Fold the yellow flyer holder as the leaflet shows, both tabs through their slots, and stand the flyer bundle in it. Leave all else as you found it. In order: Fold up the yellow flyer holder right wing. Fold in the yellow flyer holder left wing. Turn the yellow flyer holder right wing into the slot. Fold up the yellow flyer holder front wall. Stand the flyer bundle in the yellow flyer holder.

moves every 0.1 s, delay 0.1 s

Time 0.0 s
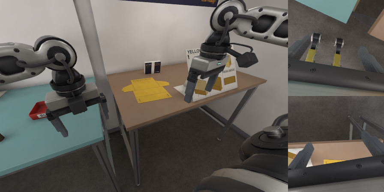C535 R548554326500600500417500444110e610515291 L456569306500600500583500556110e407520254

hold
L500495500
L500487500
L500474500
L500462500
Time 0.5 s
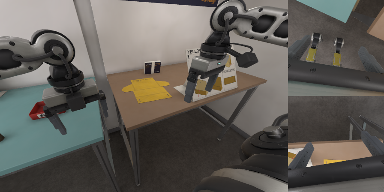C535 R548554326500600500417500444110e610515291 L456563306500600500583500556110e407517254

L501462500
L500472500
L500484500
hold
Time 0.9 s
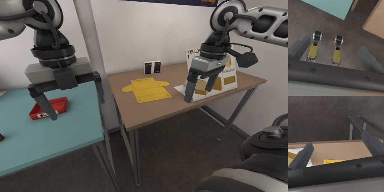C535 R548554326500600500417500444110e610515291 L456551306500600500583500556110e410511253

hold
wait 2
R500499500 L500500500
R500496500e500496500 L500496500e500495499
R500490500e500489500 L500489500e500488499
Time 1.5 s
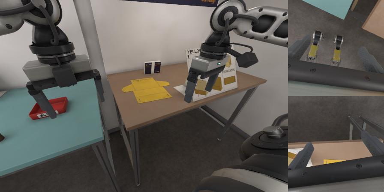C535 R548553326500600500417500444110e610514291 L456550306500600500583500556110e410510253

R500483500e500483500 L499482500e500482500
R500477500e500480501 L499477500e500479500
R500474500e499478501 L500474500e501477500
R500477500e499479501 L501477500e501478500
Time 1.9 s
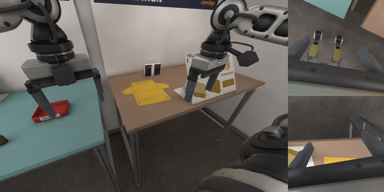C535 R548553326500600500417500444110e610514292 L456549306500600500583500556110e410509253

R500480500e500480500 L500480500e500480500
R500480500e500480500 L500481500e500480500
R500480500e500480500 L500481500e500480500
R500481500e500480500 L500481500e500480500
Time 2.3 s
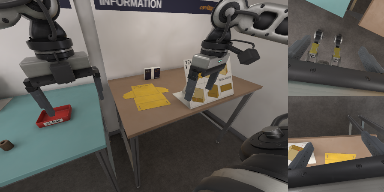C535 R548552326500600500417500444110e609515292 L456549306500600500583500556110e410510253

R500480500e500480500 L500480500e500480500
R500480500e500480500 L500480500e500480500
R500481500e500480500 L500480500e500480500
R500481500e500480500 L500481500e500481500
